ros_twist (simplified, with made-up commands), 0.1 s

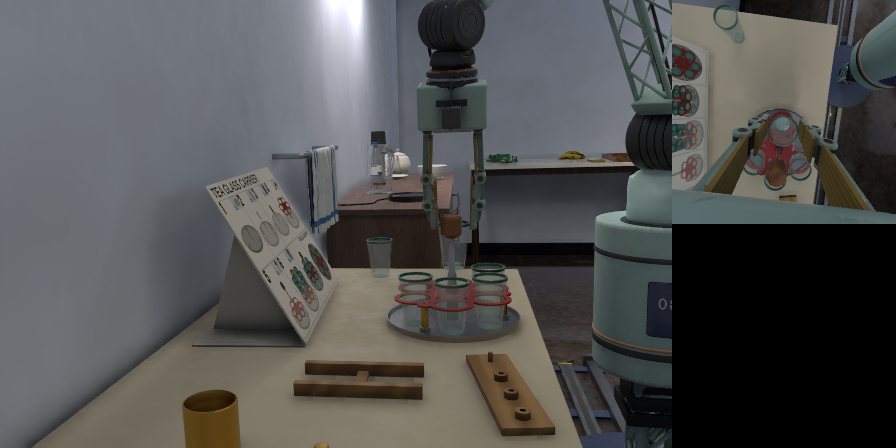R 340 -449 179, -14 0 -99, -1 100 0, 57. Camera 1535 -396 358, -96 -22 -16, -22 97 -4

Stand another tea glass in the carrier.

twist: {linear: {x: 0.014, y: -0.004, z: -0.034}, angular: {x: 0.01, y: -0.01, z: 0.04}}
gripper: {position: 0.054}
